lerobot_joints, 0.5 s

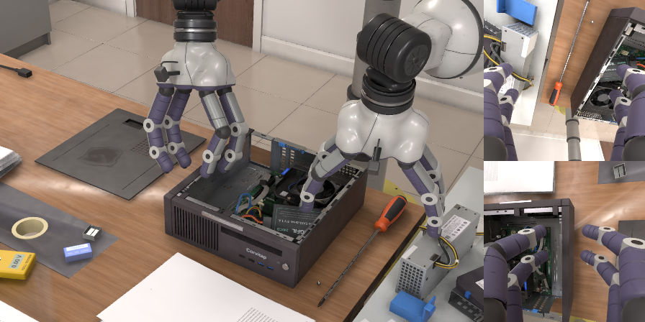R joints 79 -10 -59 35 56 -76 125, 992 118 118, 30 24 -93, 11 -97 -22, 70, tips 29 -48 235, 29 48 235, -29 48 234, -29 -48 235. L joints 84 26 -70 41 -101 104 -56, 906 466 129, -15 -6 -99, 35 -93 0, 202, tips 30 115 234, 29 -115 234, -29 -116 235, -29 115 235. Torso joints 590. Camera 1924 924 930, -67 -50 -55, -61 79 2
{"right_j1.pos": 78.9, "right_j2.pos": -10.1, "right_j3.pos": -59.1, "right_j4.pos": 34.7, "right_j5.pos": 56.3, "right_j6.pos": -76.2, "right_j7.pos": 125.0, "right_grip.pos": 35, "right_thumb_x.pos": 29.3, "right_thumb_y.pos": -47.7, "right_thumb_z.pos": 234.8, "right_index_x.pos": 29.5, "right_index_y.pos": 47.5, "right_index_z.pos": 234.6, "right_middle_x.pos": -29.5, "right_middle_y.pos": 47.7, "right_middle_z.pos": 234.4, "right_ring_x.pos": -29.5, "right_ring_y.pos": -48.0, "right_ring_z.pos": 234.7, "left_j1.pos": 83.7, "left_j2.pos": 26.5, "left_j3.pos": -70.2, "left_j4.pos": 40.7, "left_j5.pos": -101.3, "left_j6.pos": 104.1, "left_j7.pos": -56.0, "left_grip.pos": 100, "left_thumb_x.pos": 29.8, "left_thumb_y.pos": 115.3, "left_thumb_z.pos": 234.4, "left_index_x.pos": 29.5, "left_index_y.pos": -115.2, "left_index_z.pos": 234.5, "left_middle_x.pos": -29.5, "left_middle_y.pos": -115.6, "left_middle_z.pos": 234.9, "left_ring_x.pos": -29.5, "left_ring_y.pos": 115.3, "left_ring_z.pos": 235.0, "t1.pos": 589.9}

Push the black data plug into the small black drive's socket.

{"right_j1.pos": 77.8, "right_j2.pos": -12.1, "right_j3.pos": -59.1, "right_j4.pos": 30.3, "right_j5.pos": 55.1, "right_j6.pos": -73.0, "right_j7.pos": 123.4, "right_grip.pos": 30, "right_thumb_x.pos": 29.3, "right_thumb_y.pos": -42.7, "right_thumb_z.pos": 234.8, "right_index_x.pos": 29.5, "right_index_y.pos": 42.5, "right_index_z.pos": 234.6, "right_middle_x.pos": -29.5, "right_middle_y.pos": 42.7, "right_middle_z.pos": 234.4, "right_ring_x.pos": -29.5, "right_ring_y.pos": -43.0, "right_ring_z.pos": 234.7, "left_j1.pos": 83.7, "left_j2.pos": 21.4, "left_j3.pos": -71.0, "left_j4.pos": 37.9, "left_j5.pos": -101.9, "left_j6.pos": 102.0, "left_j7.pos": -54.6, "left_grip.pos": 100, "left_thumb_x.pos": 29.5, "left_thumb_y.pos": 115.4, "left_thumb_z.pos": 234.8, "left_index_x.pos": 29.5, "left_index_y.pos": -115.1, "left_index_z.pos": 234.5, "left_middle_x.pos": -29.5, "left_middle_y.pos": -115.7, "left_middle_z.pos": 235.2, "left_ring_x.pos": -29.5, "left_ring_y.pos": 115.3, "left_ring_z.pos": 235.0, "t1.pos": 589.9}
